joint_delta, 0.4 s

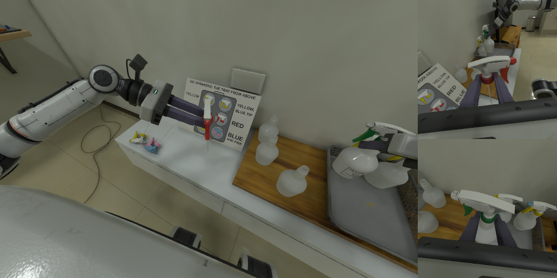R joints 53 72 -51 114 50 -65 47, 574 -379 648, 70 -5 -71, -7 -100 0, 37. L joints 34 66 -27 118 116 -55 -42, 443 135 726, 26 -87 -43, -96 -29 1, 32. Torso joints 27. Base. Camera 145 25 994, 63 21 -74, 32 -95 0

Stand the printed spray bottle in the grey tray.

R420575487434523658454494 L500500500500500500500490 B500500500
